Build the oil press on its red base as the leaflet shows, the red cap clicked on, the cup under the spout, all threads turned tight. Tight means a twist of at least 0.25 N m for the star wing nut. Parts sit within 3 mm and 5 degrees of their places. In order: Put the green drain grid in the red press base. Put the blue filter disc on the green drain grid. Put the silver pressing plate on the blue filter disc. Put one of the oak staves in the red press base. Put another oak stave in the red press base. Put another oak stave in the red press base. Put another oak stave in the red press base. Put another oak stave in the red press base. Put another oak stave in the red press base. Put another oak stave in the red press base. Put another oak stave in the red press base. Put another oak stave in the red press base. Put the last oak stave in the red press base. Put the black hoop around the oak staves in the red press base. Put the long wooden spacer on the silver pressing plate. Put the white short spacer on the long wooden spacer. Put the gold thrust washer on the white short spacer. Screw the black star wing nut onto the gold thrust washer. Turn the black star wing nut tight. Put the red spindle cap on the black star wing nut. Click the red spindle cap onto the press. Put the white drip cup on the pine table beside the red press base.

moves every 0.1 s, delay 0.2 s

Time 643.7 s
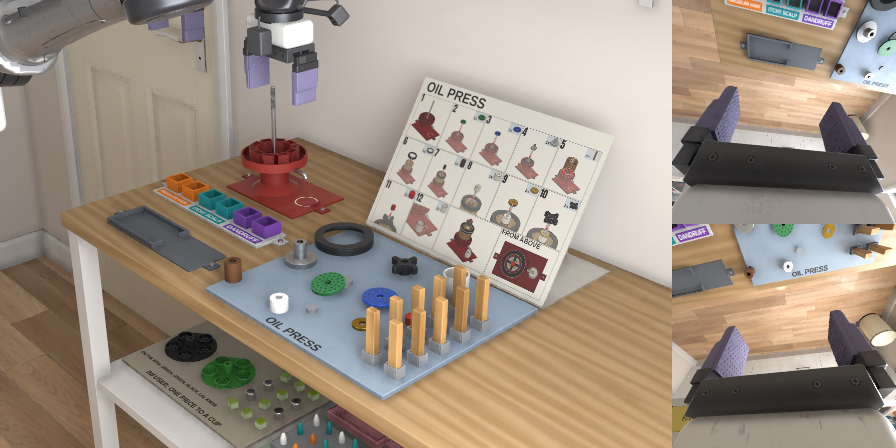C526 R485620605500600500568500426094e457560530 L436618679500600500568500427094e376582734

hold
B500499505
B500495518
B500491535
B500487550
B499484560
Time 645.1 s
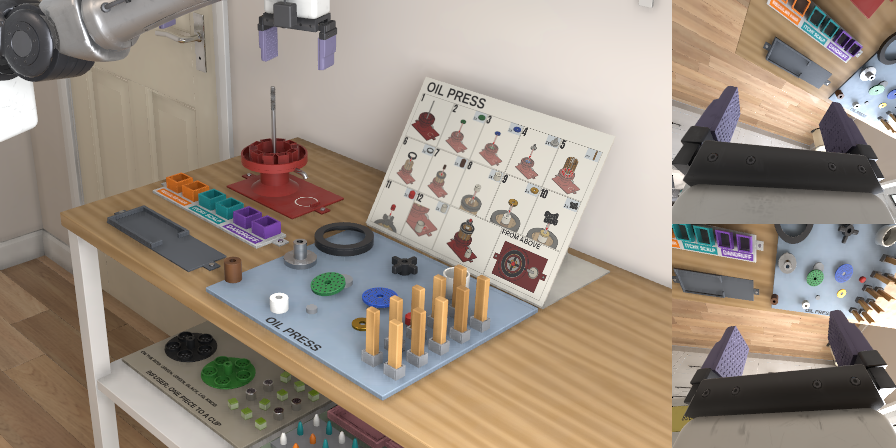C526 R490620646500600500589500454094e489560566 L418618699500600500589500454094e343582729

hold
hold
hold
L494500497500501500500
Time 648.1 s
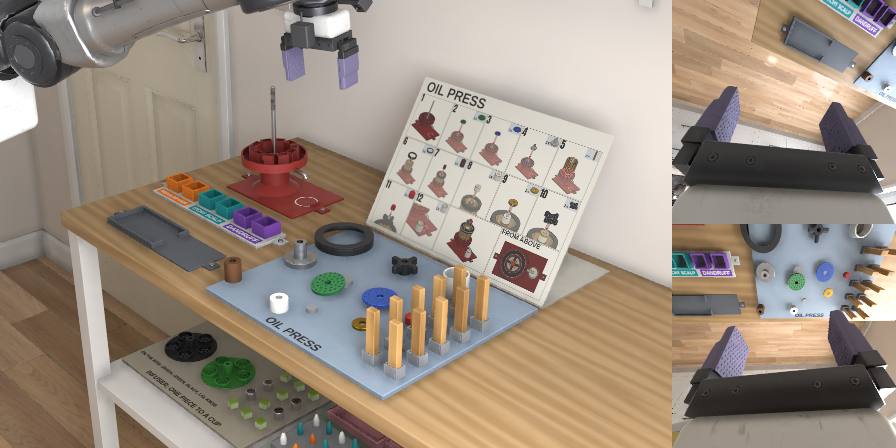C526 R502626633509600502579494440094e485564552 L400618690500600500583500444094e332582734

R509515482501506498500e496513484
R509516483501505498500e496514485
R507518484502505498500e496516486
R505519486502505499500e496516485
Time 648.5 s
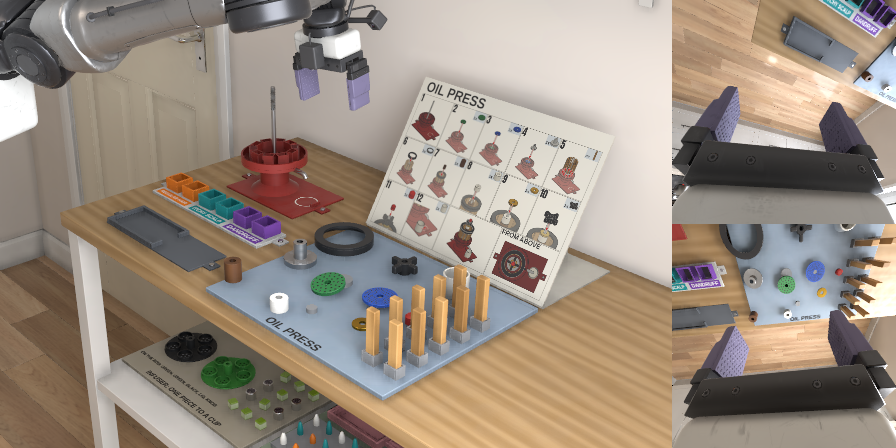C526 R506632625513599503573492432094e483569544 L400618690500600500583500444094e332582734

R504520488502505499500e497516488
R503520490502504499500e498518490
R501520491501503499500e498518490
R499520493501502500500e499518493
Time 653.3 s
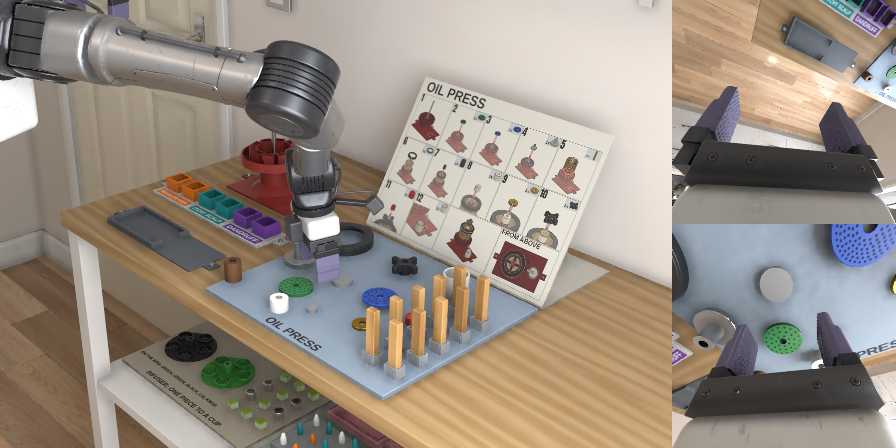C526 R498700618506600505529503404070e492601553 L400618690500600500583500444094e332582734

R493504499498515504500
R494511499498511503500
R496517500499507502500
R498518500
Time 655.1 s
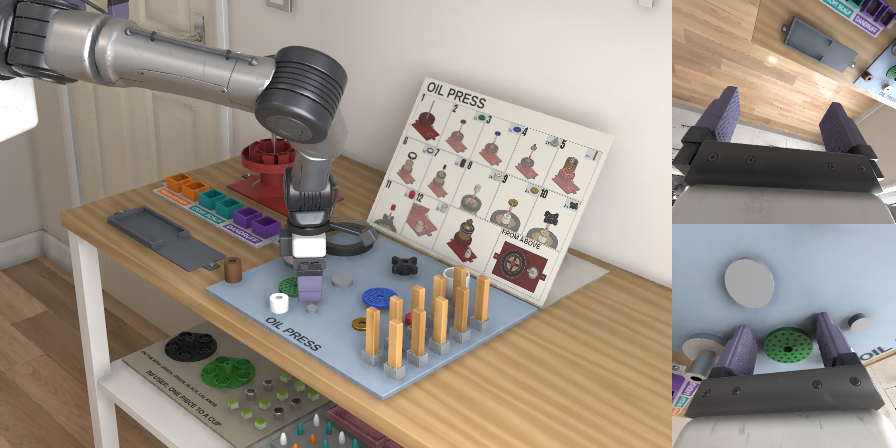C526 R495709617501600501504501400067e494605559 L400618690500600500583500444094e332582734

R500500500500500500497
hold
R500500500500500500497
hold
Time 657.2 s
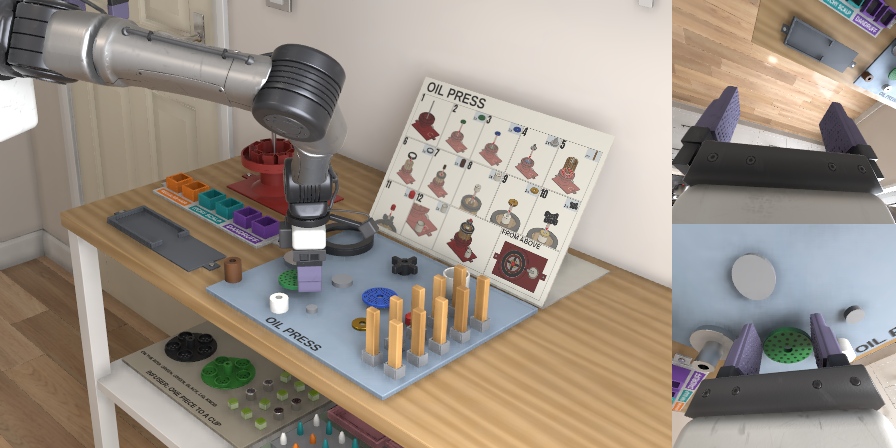C526 R495702618501600501503501400057e493603556 L400618690500600500583500444094e332582734

R494470539500507501500
R493471544500507501500
R493471545500507500500
R493472545500507500500
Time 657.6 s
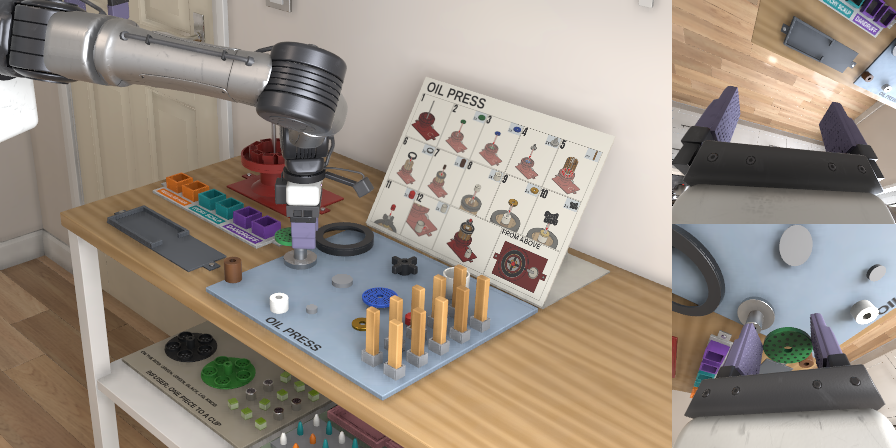C526 R492688634500600501492501400057e495603561 L400618691500600500583500444094e332582734

R493472545500507500500
R494472544500507500500e508498535
R494472544500507500500
R494472545500507500500
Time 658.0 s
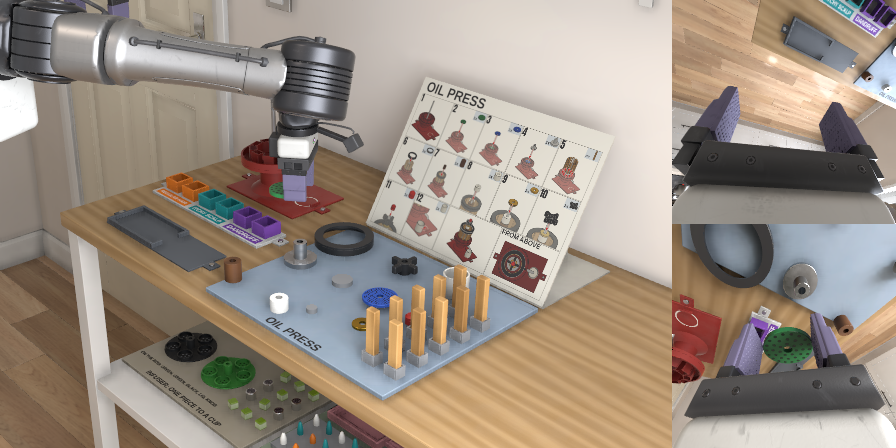C526 R489676653500600501481501402057e499604576 L400618690500600500583500444094e332582734

R493472545500507500500
R493472545500508500500
R493473544500508500500
R493475546500507500500
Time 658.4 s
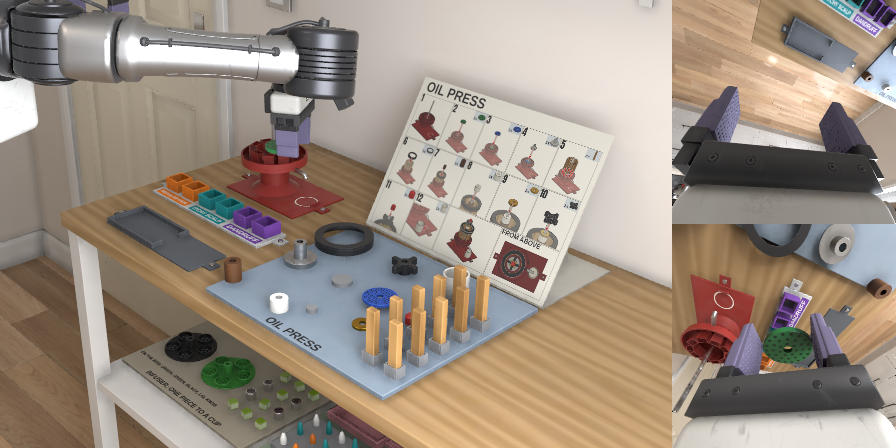C526 R486663673500600500470500405057e500602593 L400618691500600500583500444094e332582734

R493478548500507500500
R492483549500507500500e492493546
R492486550501507500500e489493547
R492490551501508499500e485497550
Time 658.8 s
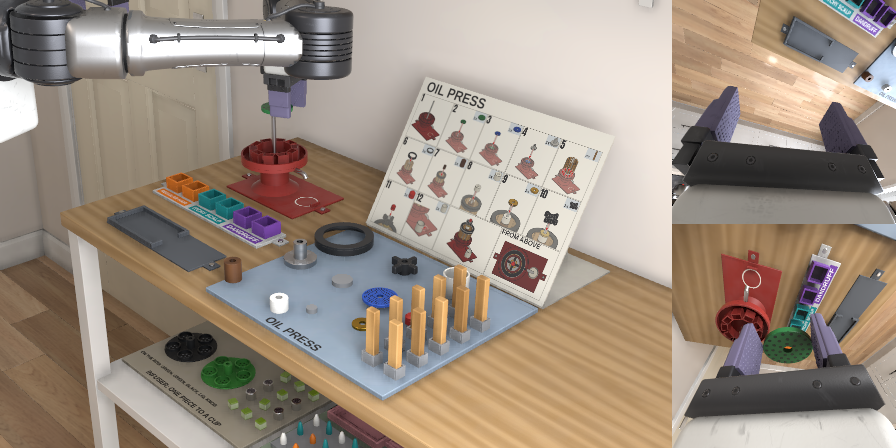C526 R483654693500600500460500408057e498600613 L400618691500600500583500444094e332582734

R492494551500508499500e482500548
R493500547500506500500e480501546
R494503540500505500500e481500537
R496507528501504500500
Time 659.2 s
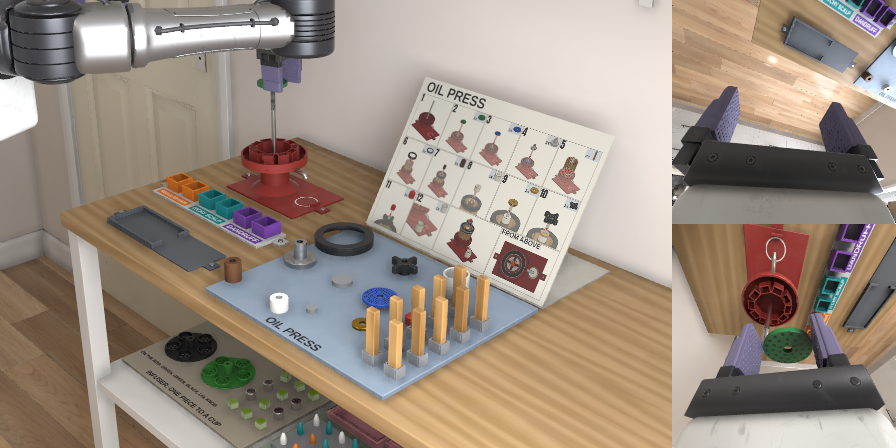C526 R480651715500600499450500413057e490599634 L400618691500600500583501444094e332582734

R498509516501504499500
R500506506
hold
hold
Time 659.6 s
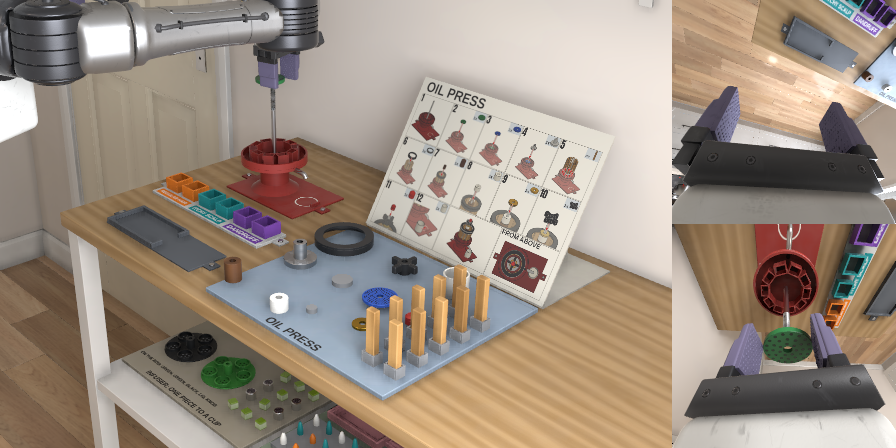C526 R478654723501600500445500416057e486600642 L400618690500600500583500444094e332582734

hold
hold
R501501499500500501500
R503502497501500501500
R504503497
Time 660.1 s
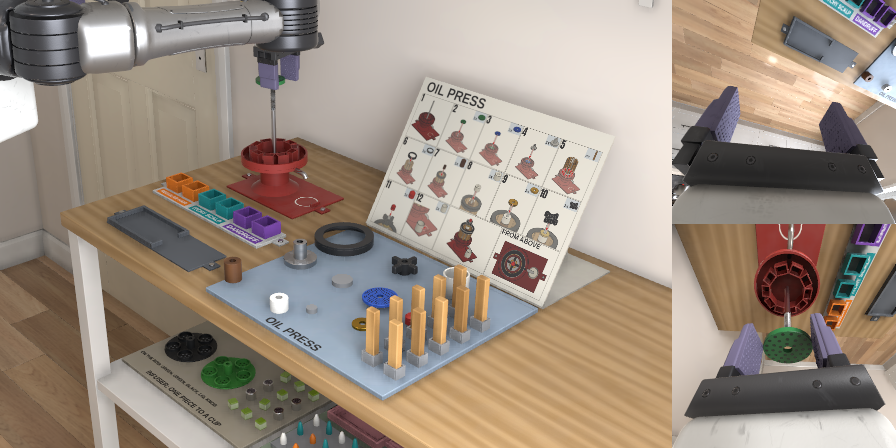C526 R479654723501600500445501416057e486601642 L400618690500600500583500444094e332582734

R503503497501500500500
R501504498
R500504499
R500504500
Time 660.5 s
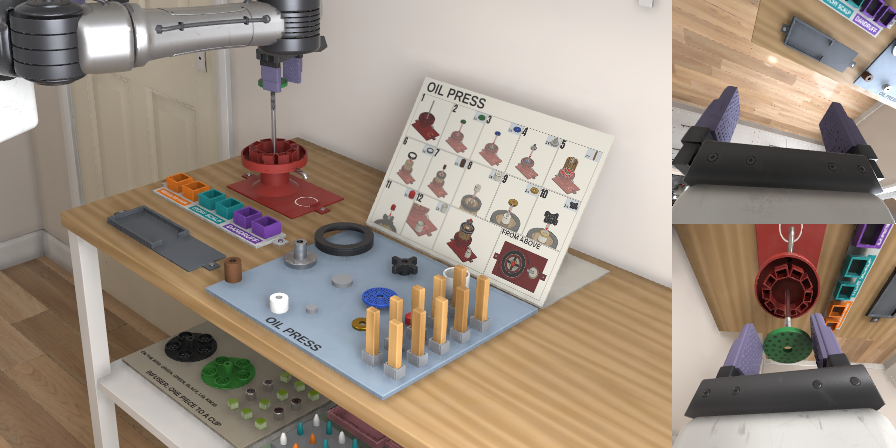C526 R480655722500600502445501416057e487602640 L400618691500600500583500444094e332582734

R500504500
R500503500
hold
hold
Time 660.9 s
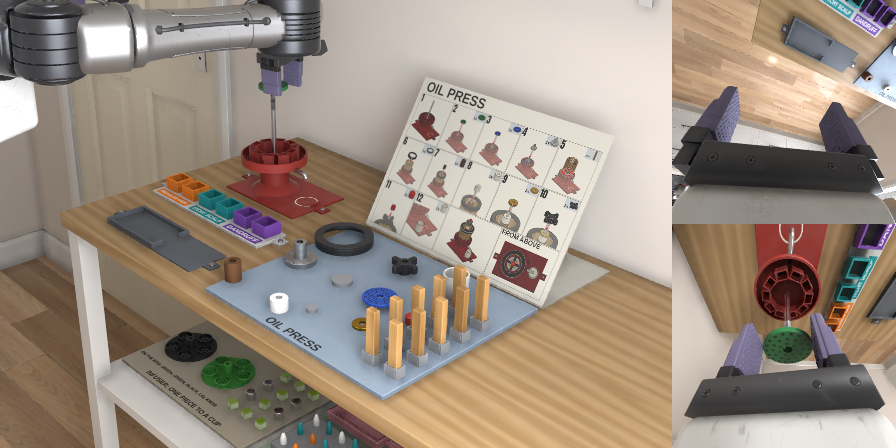C526 R480657722500600502445501416057e487602640 L400618691500600500583500444094e332582734

hold
R500506500503500504500
R500513500506500508500
R500518499508500512500
R500520500509499514500
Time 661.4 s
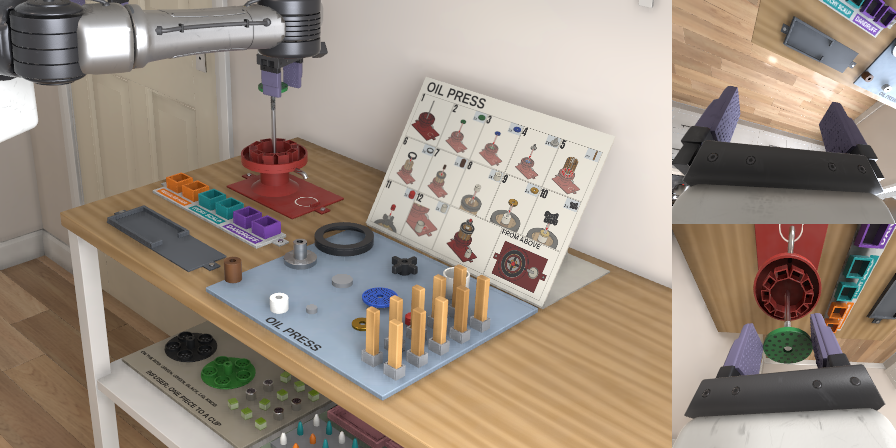C526 R480659722496600505445502416057e488605638 L400618691500600500583500444094e332582734

R500521501509499515500
R500521501509500514500
R500522500508501512500
R500523500506500508500
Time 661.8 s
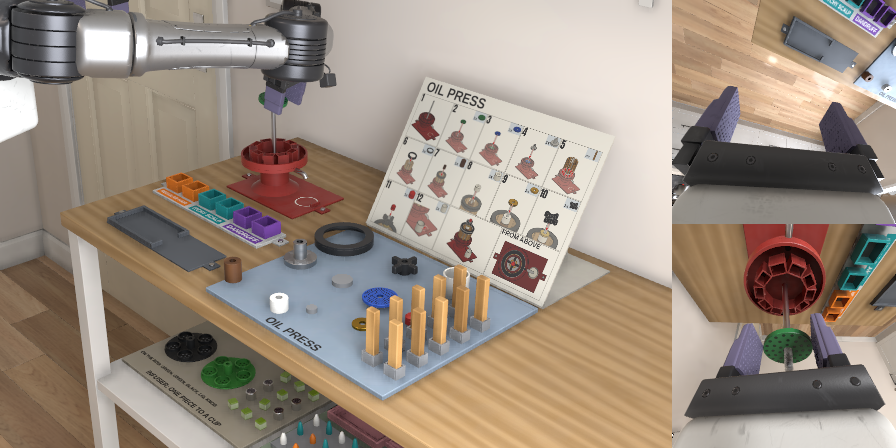C526 R480667722475595517446501416057e489614633 L400618690500600500583500444094e332582734

R500524500502500502500
R500523500498500497500
R500521500497500495500e496502508
R500517500497500495500
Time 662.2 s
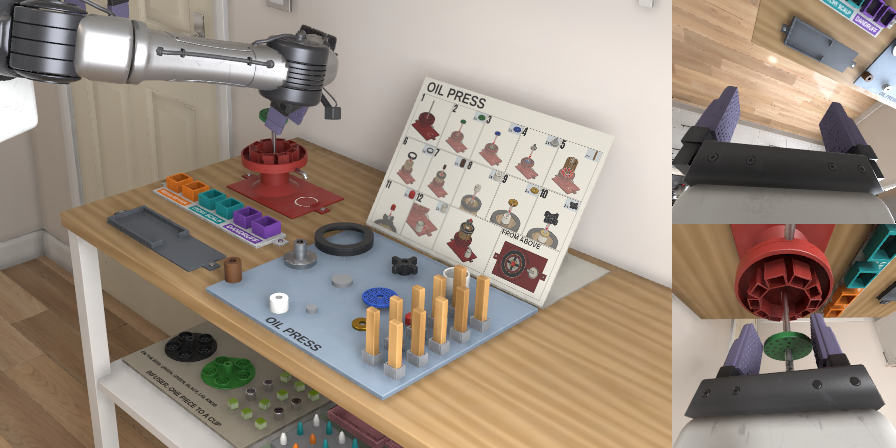C526 R480677722467592523445501416057e488620632 L400618690500600500583500444094e332582734

R500512500
R500508500499500499511
R500504500500500500500
hold
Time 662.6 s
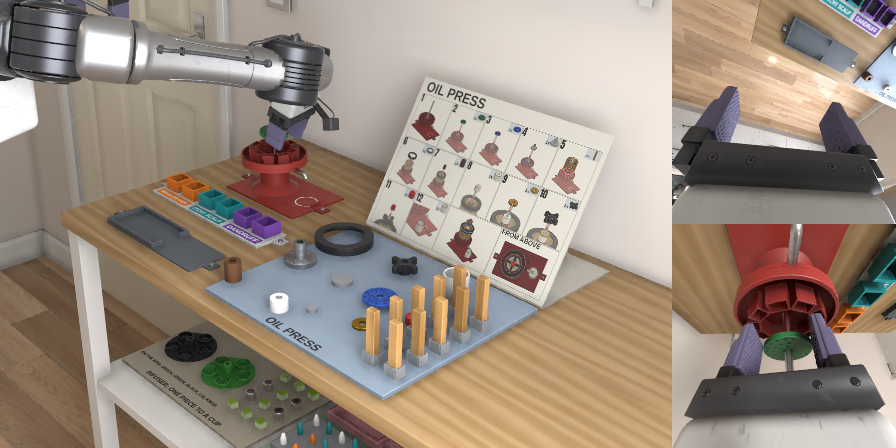C526 R480684722472594520446501416057e487621634 L400618690500600500583500444094e332582734

hold
R500500500
hold
hold
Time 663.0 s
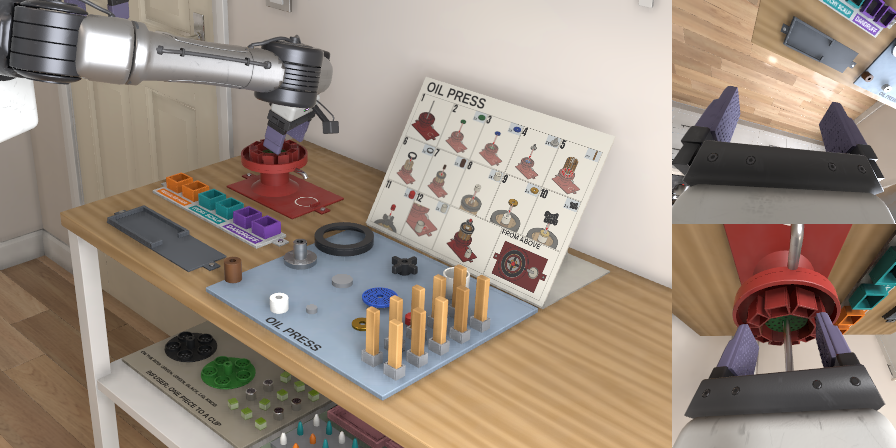C526 R480685722472594520446502416068e487621634 L400618690500600500583500444094e332582734

hold
R502492499
R505482496500500500503
R510473488499500499500
R513471477498499497500
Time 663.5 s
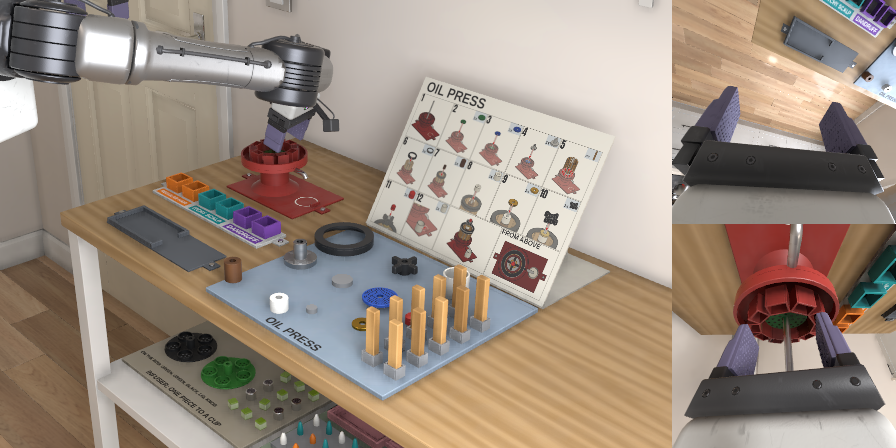C526 R480681722472594520445502416068e488619633 L400618691500600500583500444094e332582734

R516481463498499497500
R518494453498499497500
R520502447498499497500
R520505447498499497500e512492454
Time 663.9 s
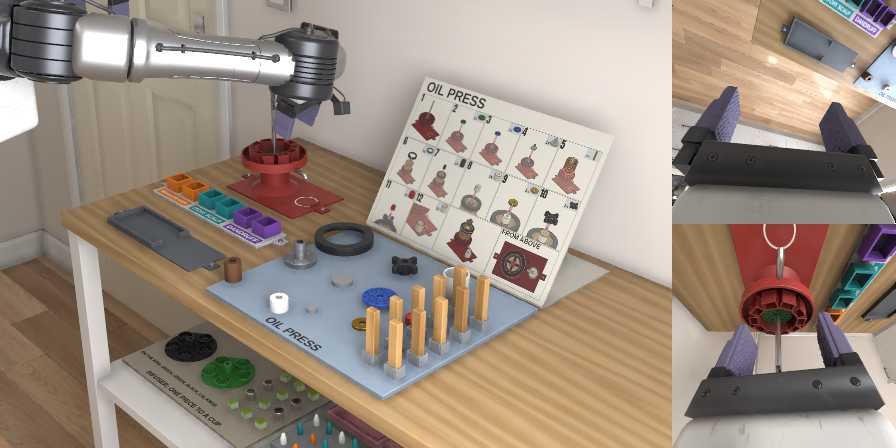C526 R487673707477596517447502416071e495614619 L400618691500600500583500444094e332582734

R521507447497499496500e509492455
R520508448497499496500e506493455
R519510448497499497500e504493458
R520511449498499497500
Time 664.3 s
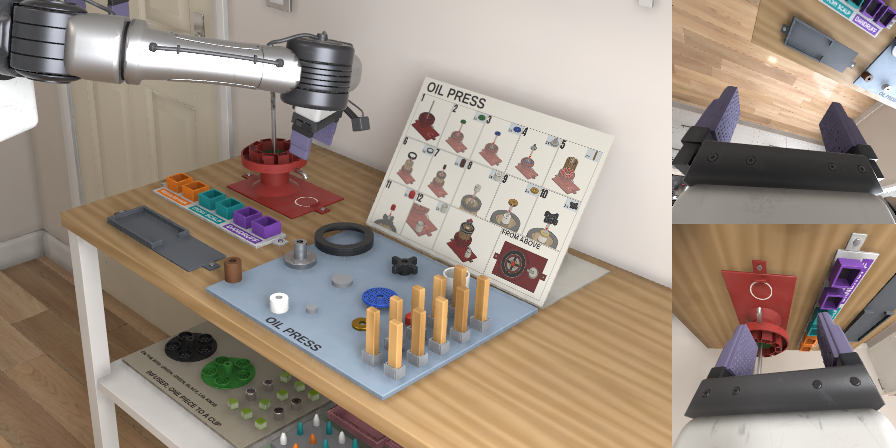C526 R496676684482597514448502415071e499611598 L400618691500600500583500444094e332582734

R520512449498499497500
R520513448497499497500
R520514449497499497500
R520513449498499496500
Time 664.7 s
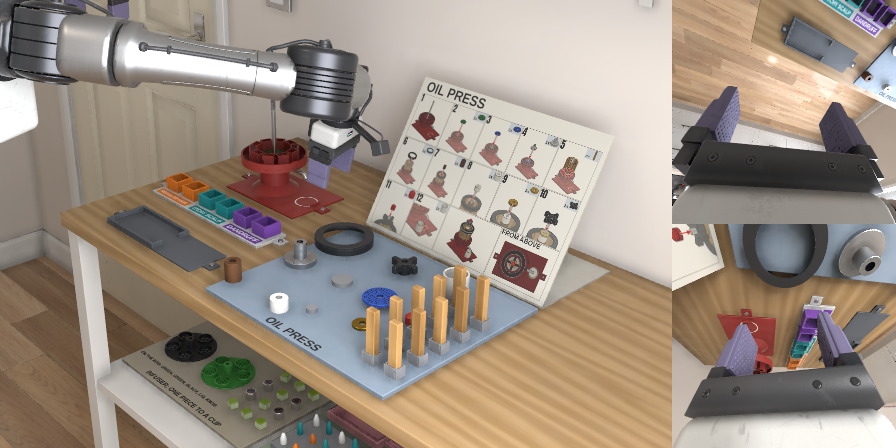C526 R505681661486599510449502414071e499608580 L400618690500600500583500444094e332582734

R520513449498499496500
R519513449498499497500
R520513449497500497500
R520513449497500496500
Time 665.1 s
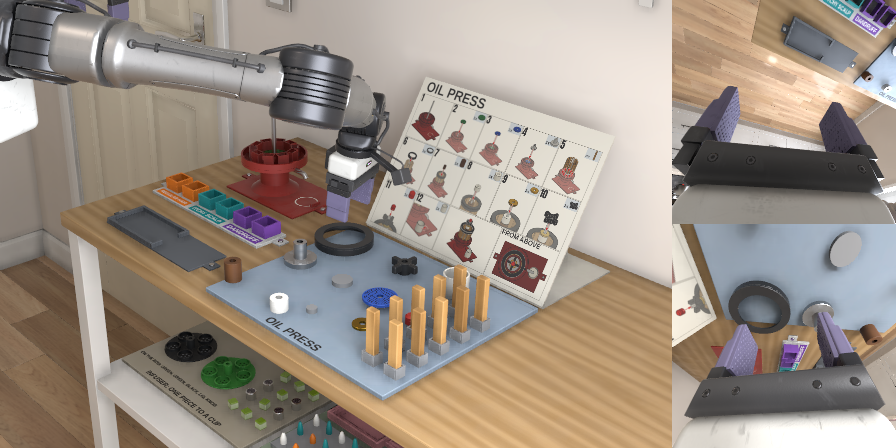C526 R513687639491599507451502413071e496605565 L400618690500600500583500444094e332582734

R520513449498499496500
R520512450498499497500
R518512453498499497500
R515513460498499497500
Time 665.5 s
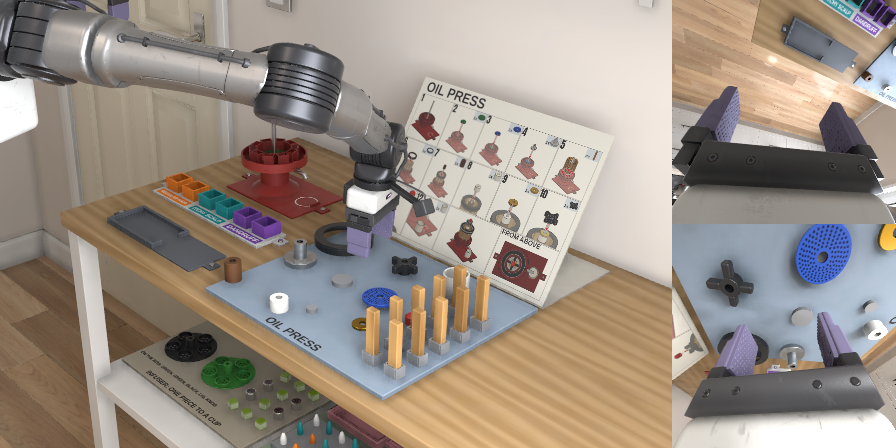C526 R522692617496600503451501413071e493601555 L400618690500600500583500444094e332582734

R510514473498500498500
R506514487499500498500
R503509495
hold
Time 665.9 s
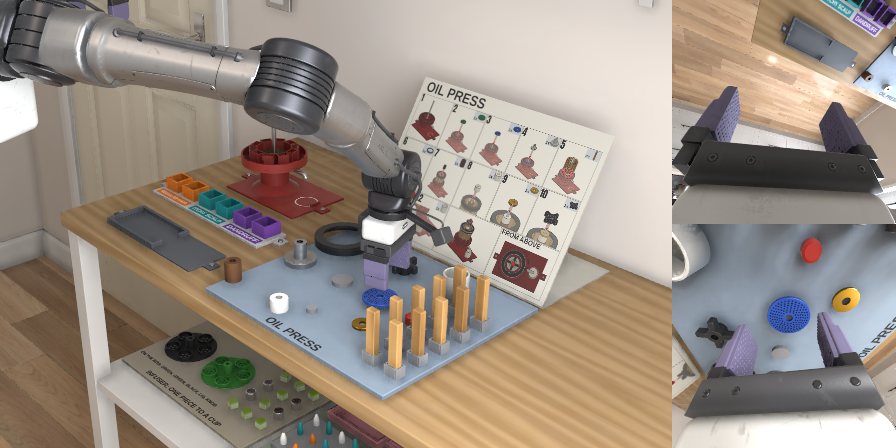C526 R527698604500600501452501412071e491600552 L400618690500600500583500444094e332582734

hold
hold
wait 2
R499505500499500500500
R499510500
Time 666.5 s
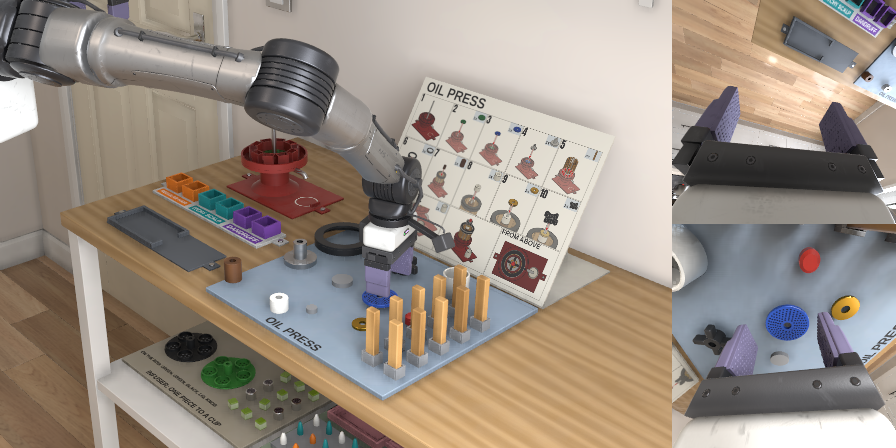C526 R527699604500600501452501412071e491600552 L400618690500600500583500444094e332582734

R500515500499500500500
R500518499499500500500
R499516499
R500511500
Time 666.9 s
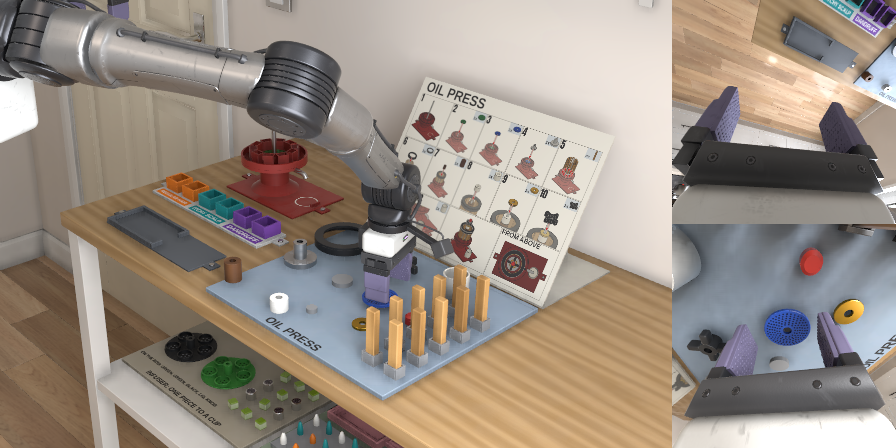C526 R527704604500600500452500412071e493603555 L400618690500600500583500444094e332582734

R500505500
hold
R500500500
R500500500499500500497
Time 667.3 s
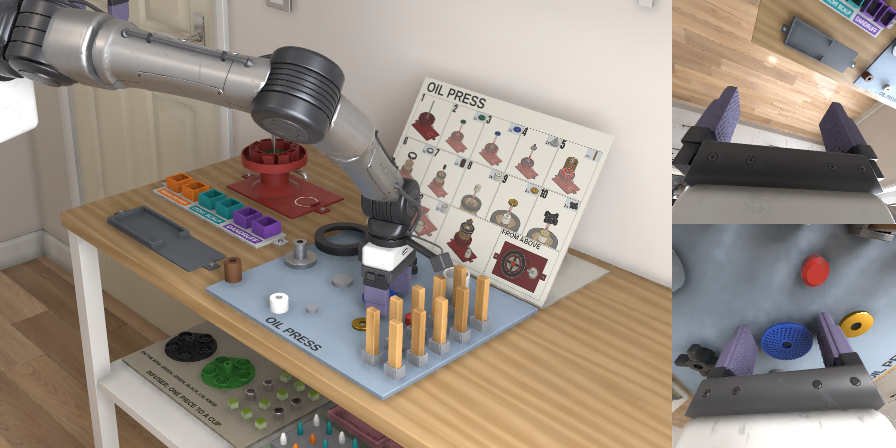C526 R527708604500600499452500412071e493604556 L400618690500600500583500444094e332582734

hold
R500500500500500500500
R500500500
hold
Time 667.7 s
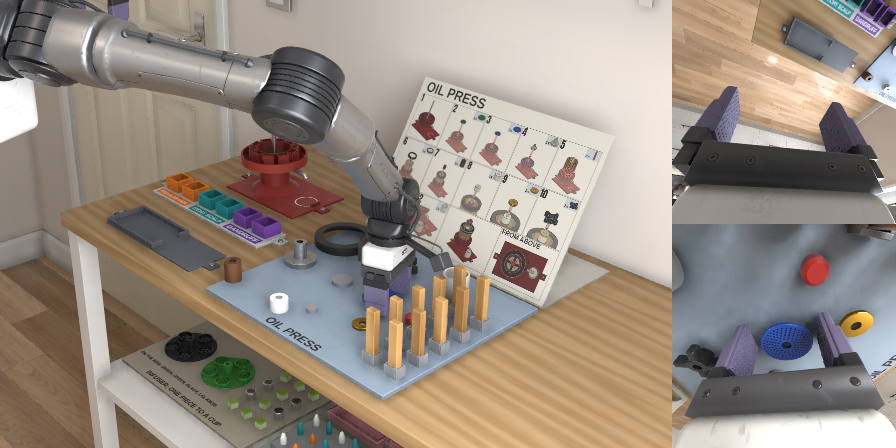C526 R527708604500600499452499412069e493604557 L400618691500600500583500444094e332582734

R500500500500500500497
hold
R500500500500500500497
hold
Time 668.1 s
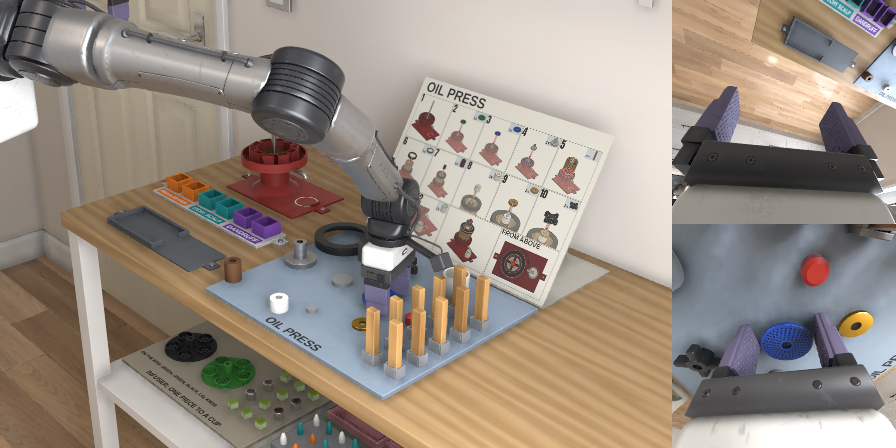C526 R527708604500600499452499412065e493604556 L400618691500600500583500444094e332582734

R500500500500500500497
hold
R500500500500500500497
hold
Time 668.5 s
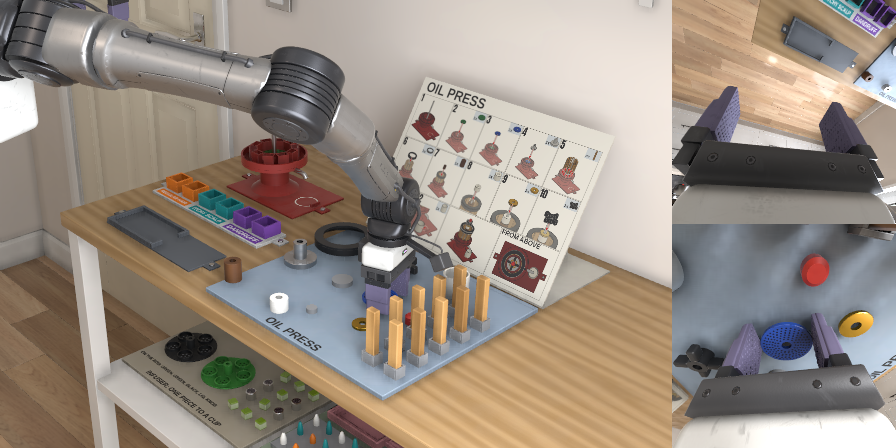C526 R527708604500600499452499412057e493604556 L400618690500600500583500444094e332582734

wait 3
R500491500
R500482502
R497472510
R492467519
R487469532500501500500
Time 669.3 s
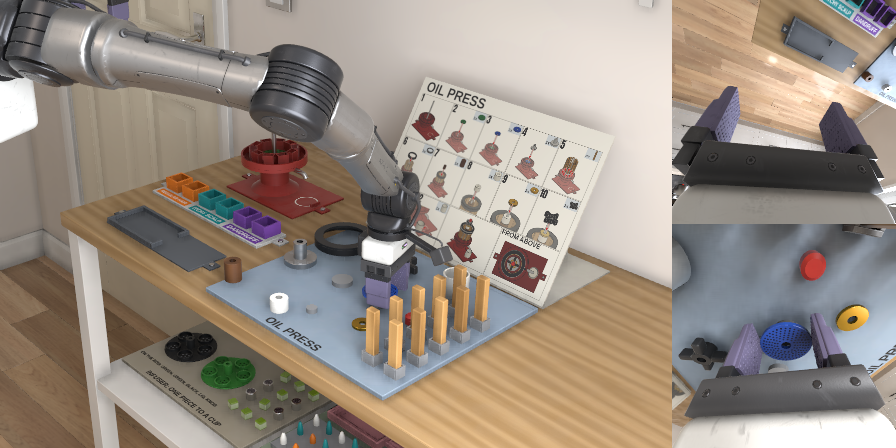C526 R527703604500600499452499412057e492602554 L400618690500600500583500444094e332582734

R483474542
R481476547500501501500
R481477547
R481477546500501500500
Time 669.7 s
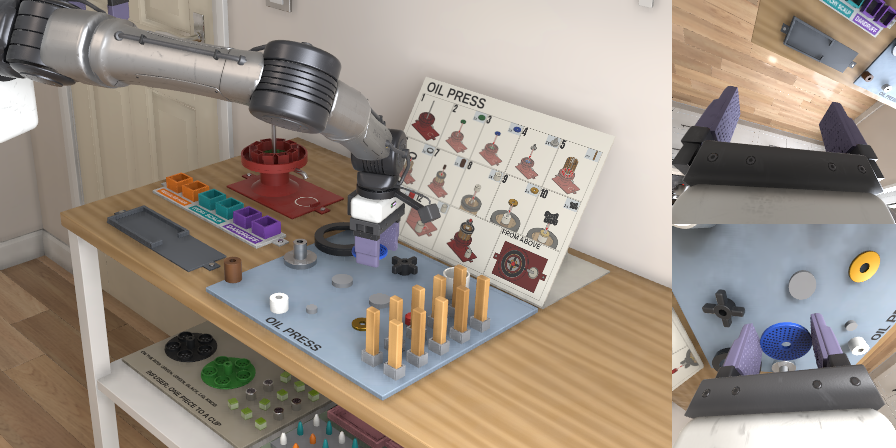C526 R521690619500600499451499413057e493602556 L400618690500600500583500444094e332582734

R481477546e509503525
R481477546501501500500
R482476547
R481477546500501501500
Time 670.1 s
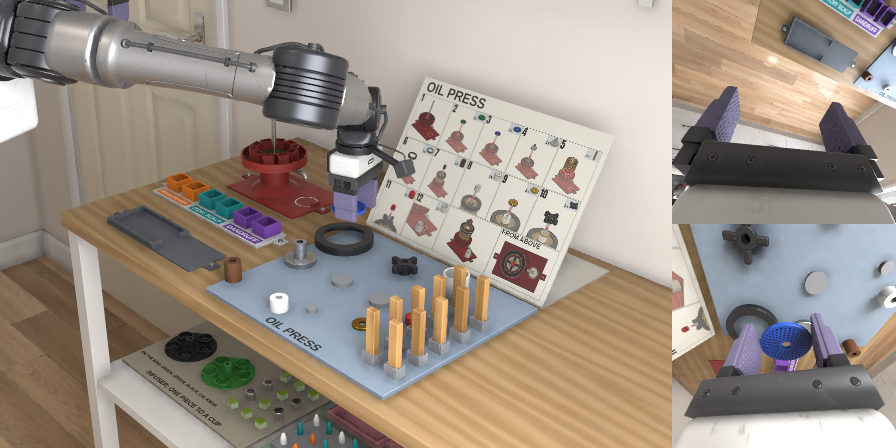C526 R512679640500600499450499413057e497604567 L400617690500600500583500444094e332582734

R481477546
R481476546
R481476546500501500500
R481477546
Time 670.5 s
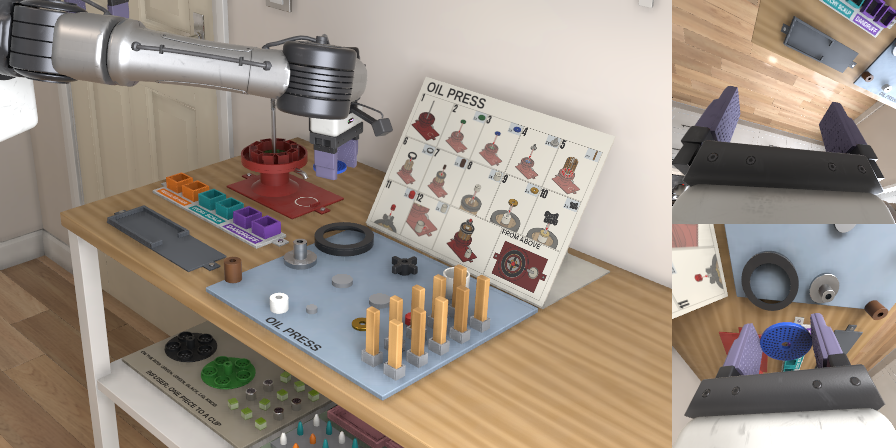C526 R504669660500600499449499414057e500606582 L400618690500600500583500444094e332582734

R481478547e500498545
R480479547501501500500e498495546
R480481548
R480484548
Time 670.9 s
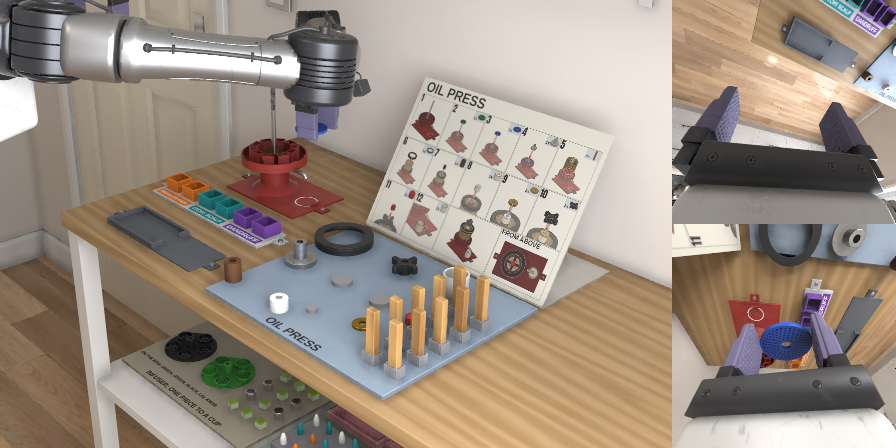C526 R496659680500600499448499414057e500605602 L400618690500600500583500444094e332582734

R480488550500501500500
R480492551
R479495550
R481498546e481498544
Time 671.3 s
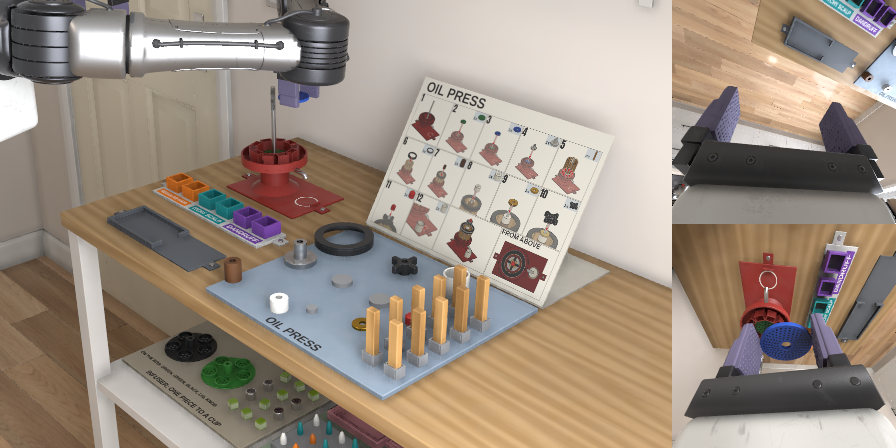C526 R487653701500600499447499415057e495605623 L400618690500600500583500444094e332582734

R483502541501501500500e481498538
R489506528
R493509516
R498507506
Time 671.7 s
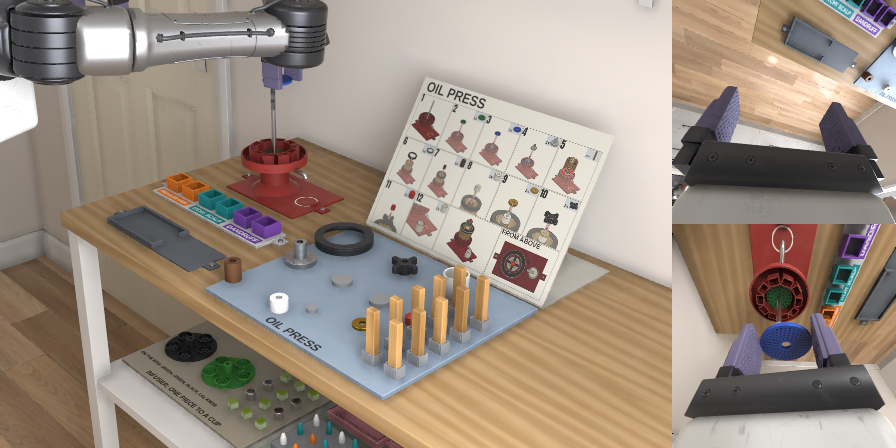C526 R479652721499600500446499416057e487605640 L400618691500600500583501444094e332582734

R499502502
hold
hold
hold
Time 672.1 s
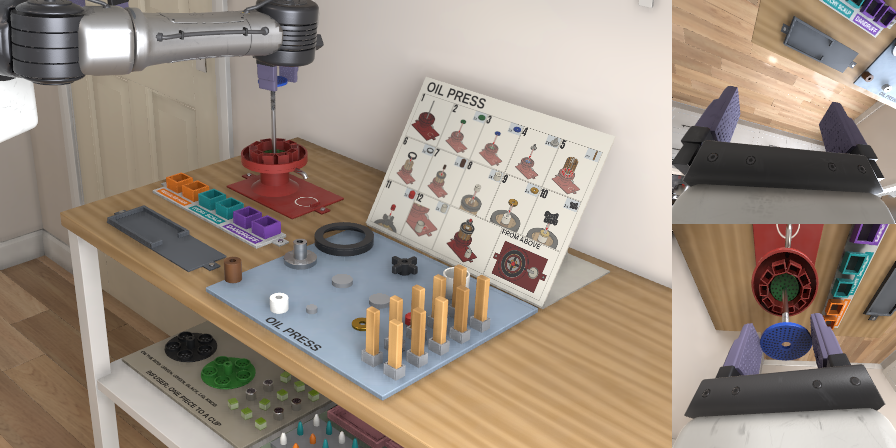C526 R478654723500600500446500416057e486606642 L400618690500600500583500444094e332582734

R500503500
R500505500500500501500
R500505499
R500504500
R500504500
